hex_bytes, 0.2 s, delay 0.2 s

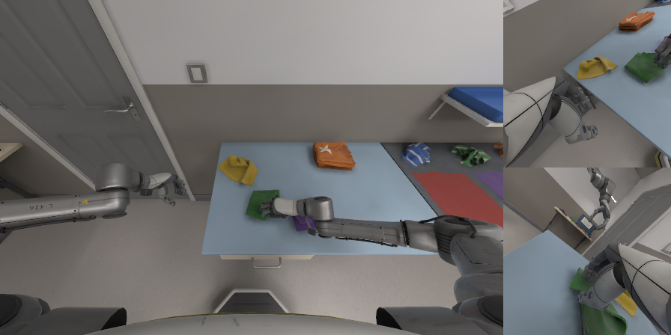R 75 695 342, -42 89 19, -88 -45 14, 26, tips 15 29 134, 25 72 135, 6 72 135, -11 72 132. L -291 569 352, 17 97 -15, -33 -8 -94, 36, tips 14 -25 134, 25 -77 136, 6 -77 135, -11 -77 132. Base. Head 0 48. Camera 1498, 0 74 67, 100 0 0

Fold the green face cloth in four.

8097EF83A800800800BF9800800800800800800800800800800800800800800800800800800A82800800800800800800800800800800800800800800800800800
